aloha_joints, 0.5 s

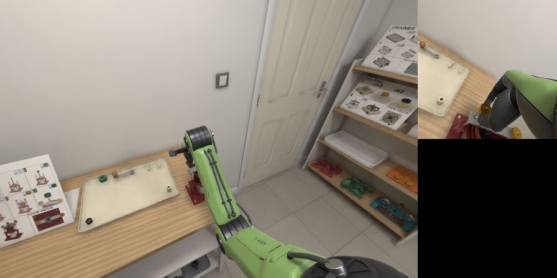R joints 34 5 102 -99 7, 609 -199 1081, 1 -1 -100, 99 -14 1, 9, tips 16 30 124, 16 63 125, 7 45 63, -10 43 56. Torso joints 812. Base. Camera 127 -40 1581, 71 -36 -61, -46 -89 0
[0.589, 0.091, 1.788, -1.722, 0.116, 0.10, 0.016, 0.030, 0.124, 0.016, 0.063, 0.125, 0.007, 0.045, 0.063, -0.010, 0.043, 0.056, 0.812, 0.000, 0.000, 0.000]

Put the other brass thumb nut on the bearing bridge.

[0.567, 0.093, 1.786, -1.692, 0.113, 0.00, 0.018, 0.043, 0.120, 0.017, 0.050, 0.121, 0.007, 0.045, 0.063, -0.010, 0.043, 0.056, 0.812, 0.000, 0.000, 0.000]
